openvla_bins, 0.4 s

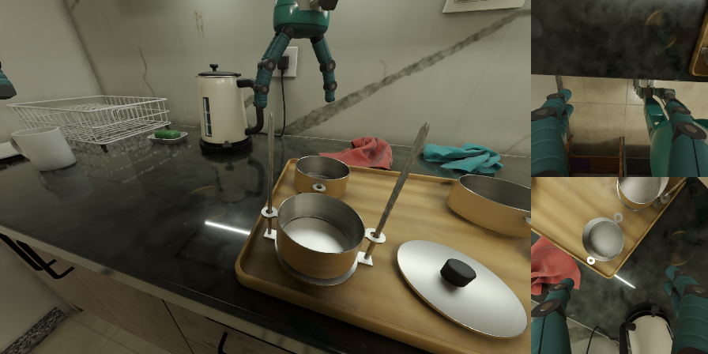R 58 -148 325, 2 87 49, -94 19 -30, 126, tips 0 -73 146, 12 72 147, -12 72 147. L -276 -85 150, 0 86 51, 95 15 -26, 126, tips 0 75 145, 12 -74 147, -12 -74 147. Base. Head 18 30. Camera 1068, 0 -86 -50

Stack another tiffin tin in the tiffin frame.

151 153 133 128 112 118 255 128 128 128 128 128 128 128 128 128 128 128 128 128 128 128 255 128 128 128 128 128 128 128 128 128 128 128 128 128 128
